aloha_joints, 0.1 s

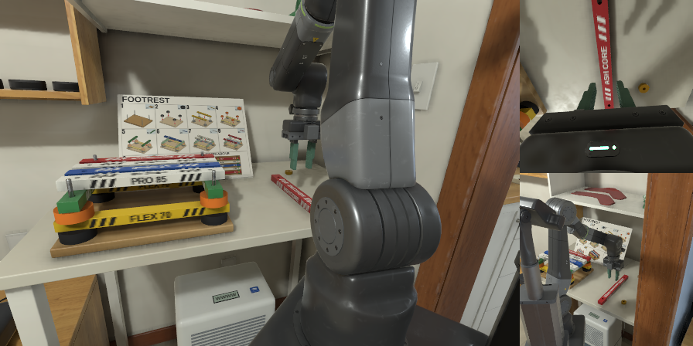R joints 41 19 102 0 59 -6, 298 -294 103, 0 0 -100, -57 -82 0, 37. Torso joints 431. Base. Camera 12 324 286, 54 -79 -30, -82 -58 4
[0.716, 0.325, 1.787, -0.002, 1.031, -0.106, 0.34, 0.431, 0.000, 0.000, 0.000]

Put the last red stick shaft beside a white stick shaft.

[0.715, 0.393, 1.836, -0.002, 0.913, -0.104, 0.42, 0.431, 0.000, 0.000, 0.000]
